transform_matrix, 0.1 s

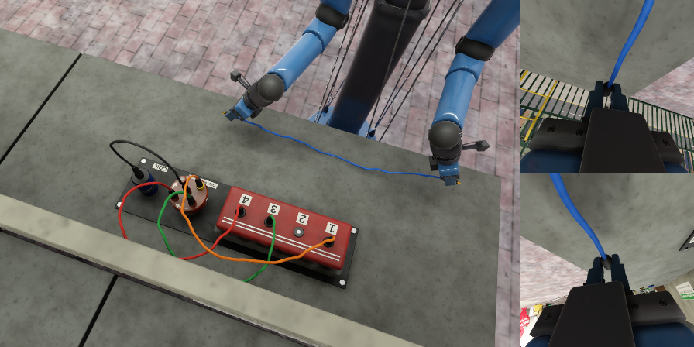R 341 -430 76, -1 -56 -83, 98 -18 11, 16. L 357 286 80, 2 52 -85, -99 -13 -11, 16. Base. Camera 929 -176 1007, -40 -10 -91, -30 95 3
right matrix: 0.213 0.977 -0.009 0.341 0.811 -0.182 -0.556 -0.430 -0.544 0.111 -0.831 0.076; gripper: 0.016
left matrix: 0.166 -0.986 0.024 0.357 -0.842 -0.129 0.524 0.286 -0.513 -0.107 -0.852 0.080; gripper: 0.016
base: 0.000 0.000 0.000

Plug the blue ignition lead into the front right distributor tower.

right matrix: 0.323 0.946 0.005 0.343 0.833 -0.282 -0.476 -0.432 -0.449 0.158 -0.880 0.102; gripper: 0.000
left matrix: 0.271 -0.962 0.040 0.358 -0.874 -0.229 0.428 0.273 -0.403 -0.150 -0.903 0.107; gripper: 0.000
